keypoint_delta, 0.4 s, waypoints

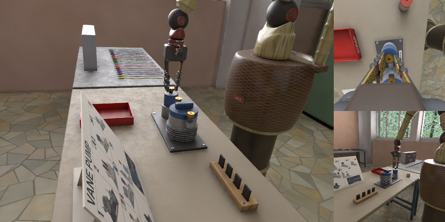R 48 353 1006, -1 100 0, 97 1 23, 29. Base. Camera 515, 3 43 90, 100 -7 0

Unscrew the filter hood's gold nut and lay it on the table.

R500500500528500507472500494 B500500500
